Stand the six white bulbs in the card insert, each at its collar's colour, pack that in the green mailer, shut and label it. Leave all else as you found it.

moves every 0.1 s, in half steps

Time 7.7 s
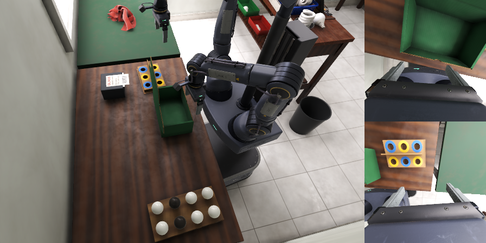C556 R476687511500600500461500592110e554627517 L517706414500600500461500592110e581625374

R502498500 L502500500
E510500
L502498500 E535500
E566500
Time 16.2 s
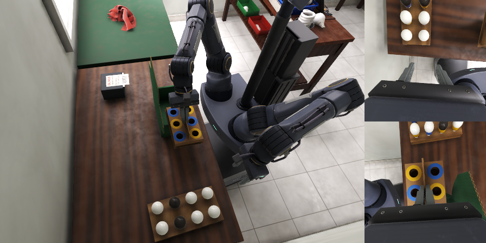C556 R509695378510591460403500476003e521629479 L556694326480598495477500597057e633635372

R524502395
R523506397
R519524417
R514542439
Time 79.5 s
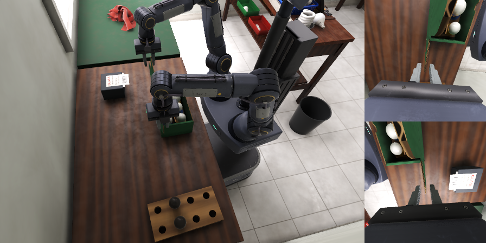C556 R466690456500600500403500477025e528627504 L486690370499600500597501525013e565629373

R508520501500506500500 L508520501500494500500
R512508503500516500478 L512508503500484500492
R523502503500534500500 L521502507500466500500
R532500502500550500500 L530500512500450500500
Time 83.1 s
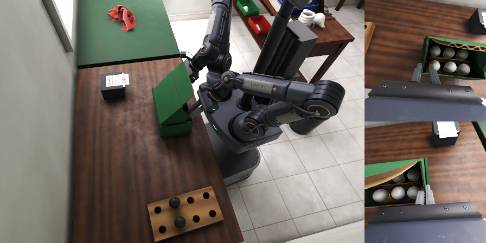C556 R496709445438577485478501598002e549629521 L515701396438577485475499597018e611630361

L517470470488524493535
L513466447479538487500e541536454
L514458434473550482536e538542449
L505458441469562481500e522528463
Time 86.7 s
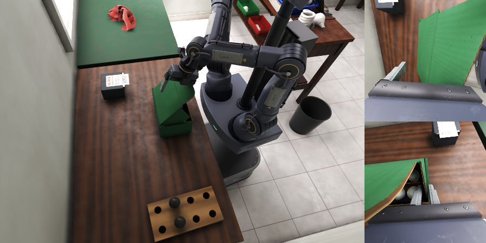C556 R496709445438577485478501598018e549629521 L495688414465593492591536521100e588622393

R516480502
R526468504e508512527
R532462507e510516532
R536458508
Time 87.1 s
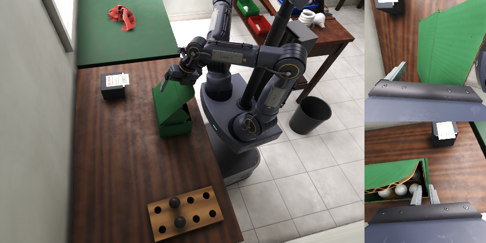C556 R501703446438577485478502598018e551631526 L495688414465593492591536521100e588622393

R532462511
R513478525
R493494547
R475506576501498498500
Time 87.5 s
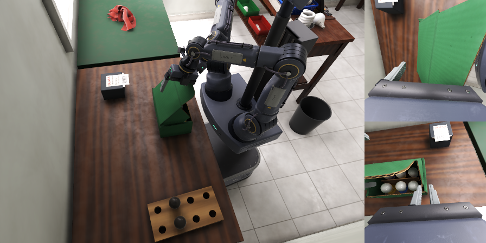C556 R504698451438577485478502598018e557637535 L495688414465593492591536521100e588622393

R461510590500494494508
R442514561498478480500e543534533
R425518519494464467516
R416518493492458462500
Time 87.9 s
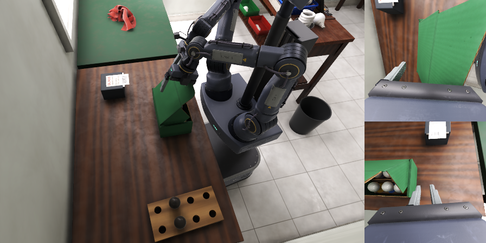C556 R492701464453584475464508593031e564643542 L495688414465593492591536521100e588622393

R419518477492458462500
R423516470494458463507 L502502496
R429514473495460465500 L505508498499498502500
R436510478495464470500 L512512498498498504500
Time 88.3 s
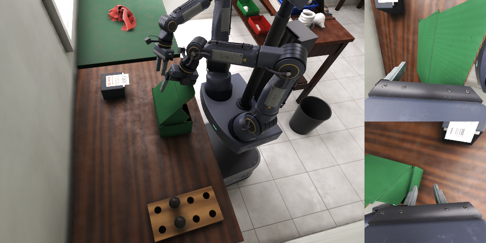C556 R476705459488591461443526578041e546630522 L495688414465593492591536521100e589622393

R441506476494466472507e412460321 L515516500
R440510462493464471500e383498333 L519522501498500506500
R436520450490460466500 L524532504497500507500
R448528431491464468500 L527540503497500507500
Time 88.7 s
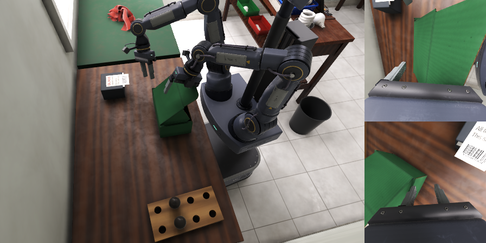C556 R462708452521588458433544559048e523628486 L499693415461592491589540521100e592622391

R479538400495474476500 L529546503498500510500
R505544372497484486500 L533554505497500512500
R525544367498494495503 L531556504497500512500
R530538380e499514439 L523552503497500512500
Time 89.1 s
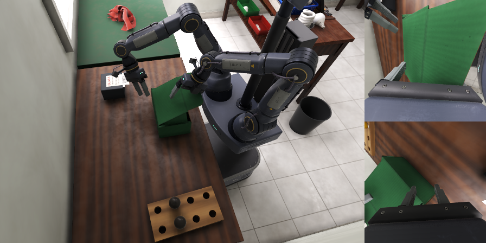C556 R461717428537583460432554549048e509637470 L505703416455589489586546520100e596622389

R527532403e506510448 L514546502497500512500
R526522433e509506467 L506530500498500510500
R526510468 L497506501497500507500
R524502490 L490482498498500506500
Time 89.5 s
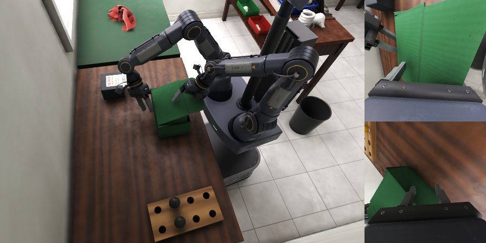C556 R466722413537584459432554549051e510638462 L506710416449585488583553519100e596622391

R515498500 L484472496498500506500
R510498502 L478470495499500508500
L470468494497500512500
L463472491495500517500e501498518
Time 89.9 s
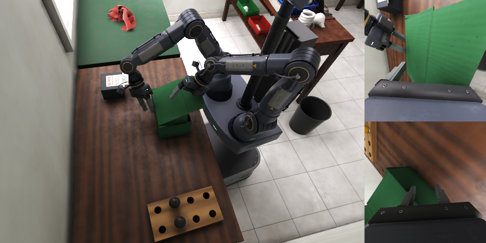C556 R467722413535584459432553550050e511637462 L502703415444582487580557519101e597622389

L458480491496500520500e499498528
R514500504501496498500 L454488490496500520500
L454498490497500518500
L458504491497500518500
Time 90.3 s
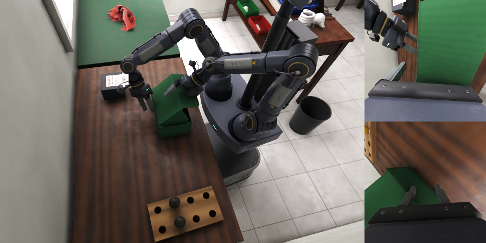C556 R467722413535584458432553550050e512637462 L495701414435574484572567517100e597622395

L466506493496500514500
L476506495498500510500
L486504496
L498498499
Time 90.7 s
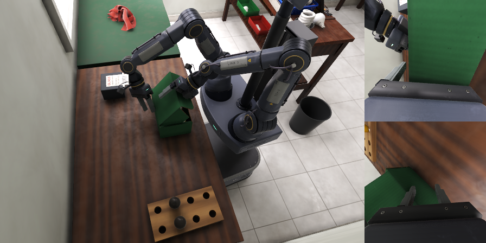C556 R467722413536584459432554549051e512637462 L489702413430569483567572516100e595622401

L516484502501500498500
L534468507500500496500
L554450511501500492500
L569438516503500488500
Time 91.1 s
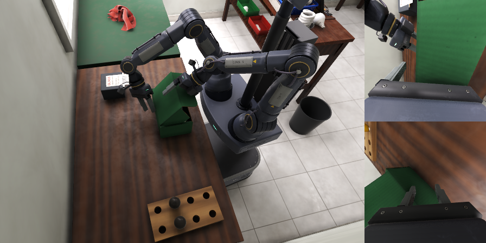C556 R468722413536584459432554549051e512637462 L496696414432572483570570517100e599622392

L579426520504500486500
L575424518503500482486
L556428512504500474500
L534436507507500468474
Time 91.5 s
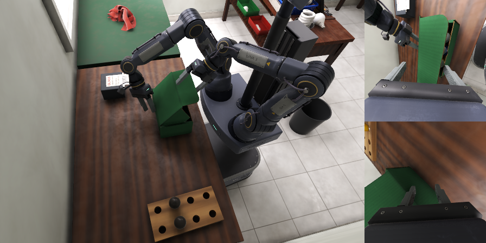C556 R468722413536584459431554549051e512637463 L510681417443581486578559519092e604624376

L513454505508500471500
L503468503505500476492
L499478502502500484500
L499486502502502490500
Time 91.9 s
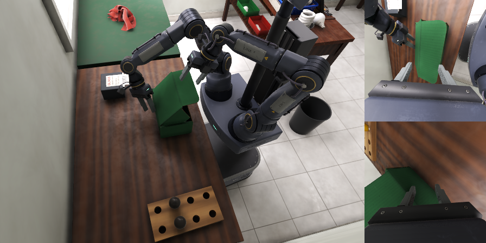C556 R468722413536584459431554549051e512637462 L511673417458590489588544521069e602623382

L500494500
L501498498501500498500
hold
hold
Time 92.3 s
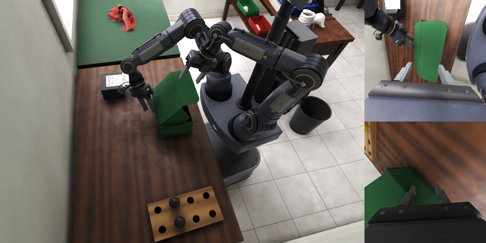C556 R468722413536584459431554549051e512637462 L510673417460591490589541521069e601623383

hold
hold
hold
hold
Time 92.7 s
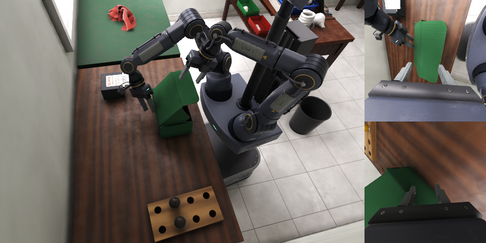C556 R468722413536584459431554549051e512637462 L510673417460591490589541521069e601623383

hold
hold
hold
hold
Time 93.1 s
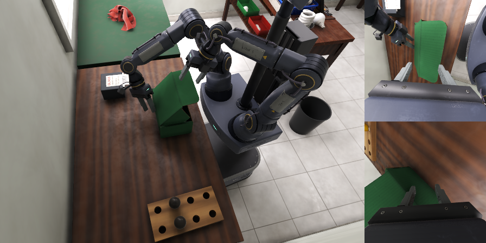C556 R468722413536584459431554549051e512637462 L510673417460591490589541521069e601623383

hold
hold
hold
hold
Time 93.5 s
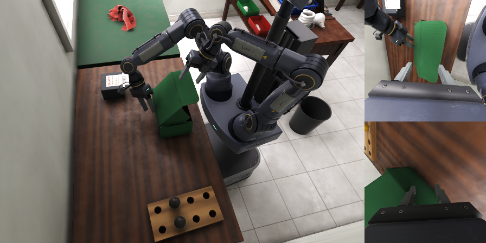C556 R468722413536584459431554549051e512637462 L510673417460591490589541521069e601623383

L490506498
L476514495501498498500
L466522493502498496500e483496541
L466526493502498496500
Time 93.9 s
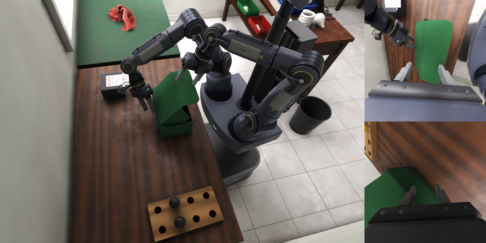C556 R468722413536584459431554549051e512637462 L506675416462592490589540522069e599622387

L479526493
L494528498501500498500
L510536502
L520546504
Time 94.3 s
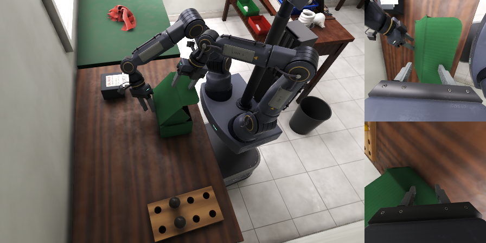C556 R468722413536584459431554549051e512637463 L504682416463593491590538522069e597622390

L520550504500500504500
L516550504499500508500
L506542500496500509500
L498530499496500509500
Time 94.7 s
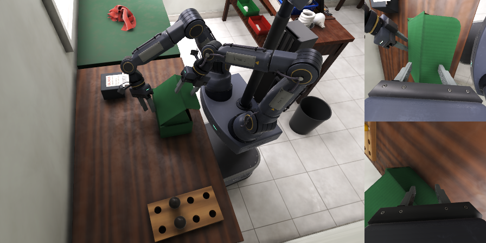C556 R468722413536584459431554549051e512637463 L506692416459591490588542522069e599622388

L490522498499500502500
L486520496502500494500
L481516494504500486500
L480514496506500481500
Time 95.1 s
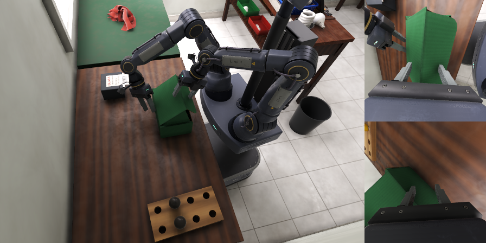C556 R468722413536584459431554549051e512637462 L504697416463592491590538522070e595622392

L478512495505500476500
L476512495505500476500
L478514495505500476500
L484516496507500479500e451506529
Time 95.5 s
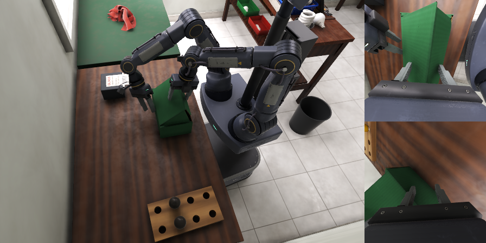C556 R468722413536584459431554549051e512637463 L499700415480598495595520524070e584622398

L494516500503500493500
L502516501498502506500
L510516502496502516500
L512518503495500522500
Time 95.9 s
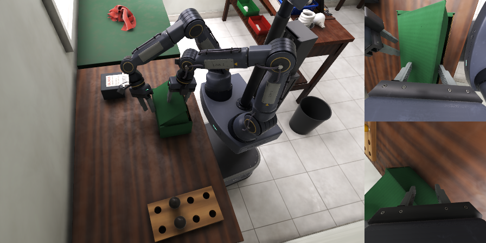C556 R468722413536584459432554549051e512637463 L499704415480598495595520523070e584622400

L514518504495500524500
L516516504495500522500
L512510503496500514500
hold
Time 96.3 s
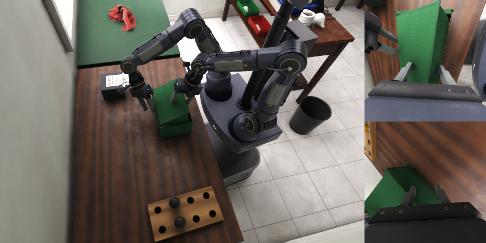C556 R468722413536584459431554549051e512637463 L502707415467594492591534522069e591622398

hold
hold
R499498502 L502502501499500502518
R488490514 L510508502498500506500
R475482529503504503500 L518512503497500507500
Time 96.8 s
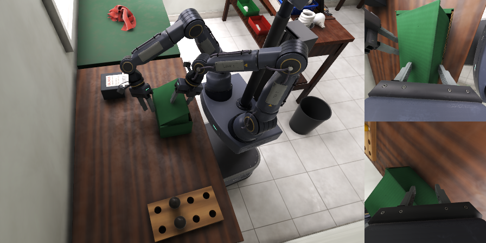C556 R467721414536584459431554549051e511637463 L502707415465593491590536522070e592622398

R467476549512522514500 L518512503499500502500
R470470563522540524500 L510506502501500498500
R472468573528552531500 L510510502503500493500
R474468578531558535500e586458518 L512516503504500486500
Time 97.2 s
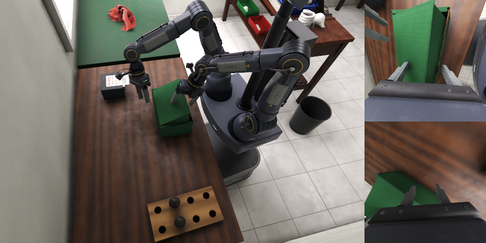C556 R460716427513593465440535572051e521630469 L505709416465593492590536522088e592622397

R475470576524562531500e583468513 L512520503504500484500
R476472573514564530497 L510522502504500484500
R478476564499566528500 L508522501504500484500
R480482553485566526500 L506520500502500486500
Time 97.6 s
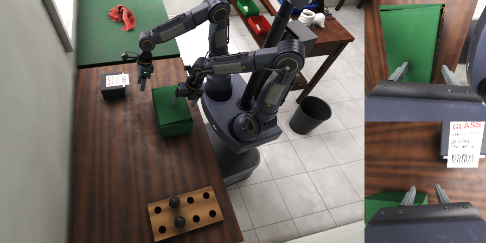C556 R454710442478595477475518595051e537624473 L506714416475597494594526523088e588622399

R482488543471564523500 L504518500
R485490537461564521495e541490541 L502514501
R485490531457560519500 L502506501501500498500
R487492527455556520500 L502498501
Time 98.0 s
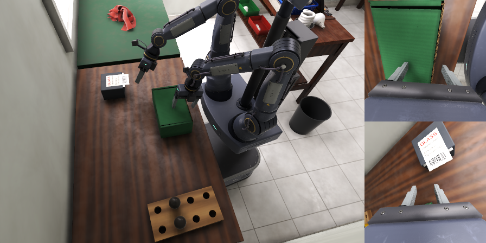C556 R451708450452583470515542590046e546622482 L507716416478597495595522523088e586622400

R487494525452554521500 L503480499
R489494526450552521500 L503458499503496499492
R489494526450550521500 L501450492512484492500
R489496528453550519497 L498452484523472486482
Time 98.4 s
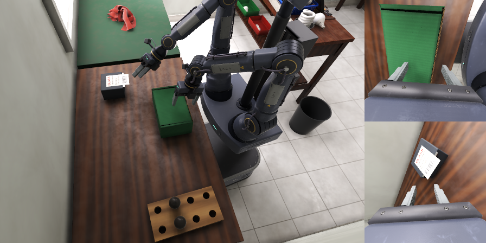C556 R448707455429562466536573558046e546623500 L507710416481598497594519528087e587622397

R486496529458548517500e474512548 L497468477529464482500
R487494527460544518500e480500490 L497484475529462482500
R486500518463538517497 L497494475532460481489
R483512515468532515500 L495496474534456480500e473504491
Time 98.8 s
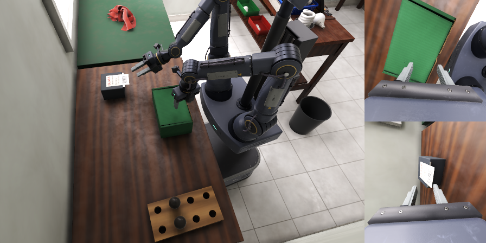C556 R445707461413543477539590520042e541624502 L506705411493598516583497555058e584622392

R480524507479522509500 L495496474535454478490
R480528501490510504500 L495494476537454479500
R486520498 L494494474537454479490
R496508500 L493494475537456479500
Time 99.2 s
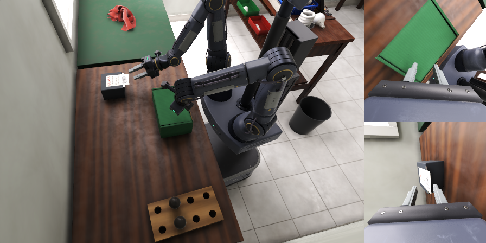C556 R440713461409537481537593508042e532624489 L504704405499591541558467575039e578623389

L491494475537456479490
R502500501 L489492474537454479500
L490492472535454478490
L490492472535454478500e474508485
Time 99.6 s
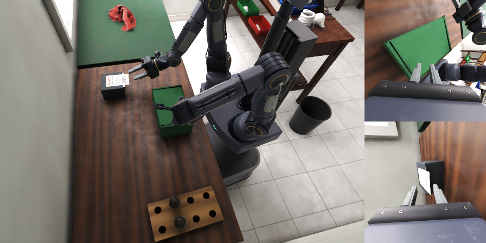C556 R440713461409537481537593508042e532625489 L502703399495578563524440576019e573625384

L489492474535456478491e475508487
L489492474534458480500
L490494476528466484500
L494496484520476489500
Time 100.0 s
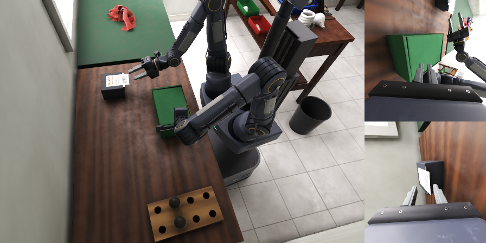C556 R440713461409537481537593508042e532625489 L499701394484562577492421561009e568626381

L497496492511486494500
hold
L502498501500498500503
L502500501500500500503
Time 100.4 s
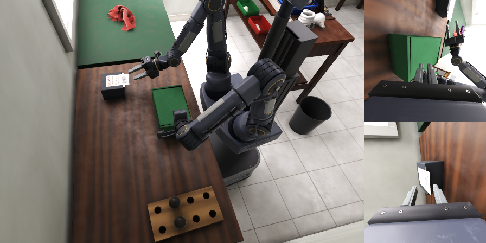C556 R440713461409537481537593508042e532625489 L498701393481558579486419557009e568627380

L502500501500500500503
L502500501500500500503
L502498501500500500503
L502498501500500500496
